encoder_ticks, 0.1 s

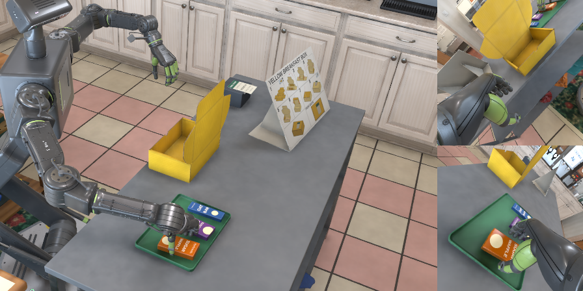R joints 68 65 -70 55 120 -80 -85, 489 -477 857, 0 0 -100, 38 92 0, 69, tips 15 5 125, 21 89 126, 4 89 126, -12 89 122, -28 91 109. L joints 91 78 -80 117 99 -63 -6, 421 272 991, -1 -1 -100, -71 70 0, 52, tips 15 -13 124, 21 -80 126, 4 -80 125, -12 -81 121, -27 -83 110. Torso joints 374. Base. Camera 451 -1504 1946, 10 81 -58, 99 -7 8
2822,2792,1252,2668,3413,1142,1081,69,15,5,125,21,89,126,4,89,126,-12,89,122,-28,91,109,3083,2940,1137,3384,3180,1334,1984,52,15,-13,124,21,-80,126,4,-80,125,-12,-81,121,-27,-83,110,374,0,0,2048

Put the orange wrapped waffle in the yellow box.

2799,2785,1255,2658,3417,1159,1068,69,15,5,125,21,89,126,4,89,126,-12,88,122,-27,90,109,3083,2940,1137,3384,3180,1334,1984,52,15,-13,124,21,-80,126,4,-81,126,-12,-81,122,-27,-83,110,374,0,0,2048
